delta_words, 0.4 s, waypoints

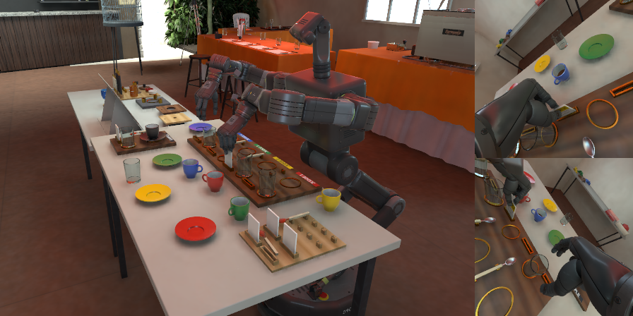R -114 469 1506, 0 100 0, -54 0 -84, 72, tips 15 3 124, 24 90 125, 6 90 125, -10 40 66, -21 39 59. L -30 533 1266, 1 100 0, 83 0 55, 0, tips 15 -36 125, 17 -51 125, 6 -44 66, -10 -41 60, -21 -40 54. Base. Camera 622, 1 40 91, 100 -1 0

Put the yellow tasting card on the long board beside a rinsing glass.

R close 1t500500500i500500500m500499500r500501500l501500500 L down 4t501494498i500502500m500500500r500500500l500500500
